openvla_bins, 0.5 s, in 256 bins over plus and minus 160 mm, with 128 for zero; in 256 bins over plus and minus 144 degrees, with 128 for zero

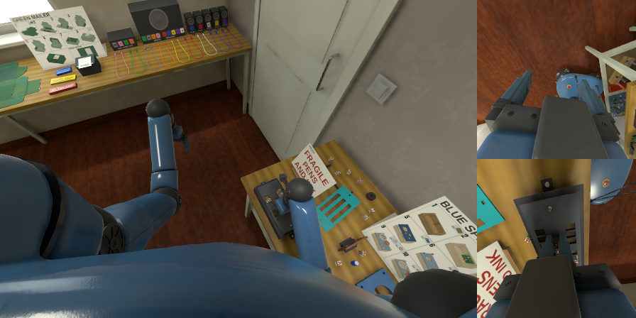R 182 207 757, 0 51 86, -91 35 -21, 13. L -278 -56 846, 0 51 86, 98 15 -9, 94. Base. Camera 1586, 0 -51 -86

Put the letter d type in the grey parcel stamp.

130 122 119 128 128 128 77 128 128 128 128 128 128 255 128 128 128
